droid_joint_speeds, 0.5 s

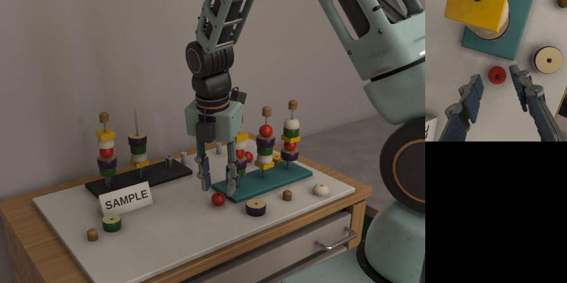R joints -20 30 -20 114 3 31 58, 499 -11 67, 10 -14 -98, -83 -55 -1, 43. Torso joints 435. Base. Camera -242 476 517, 78 -50 -37, -54 -84 0

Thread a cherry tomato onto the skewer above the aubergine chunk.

[0.02, 0.05, 0.02, 0.01, 0.02, -0.06, -0.01, 0.69, 0.000, 0.000, 0.000, 0.000]
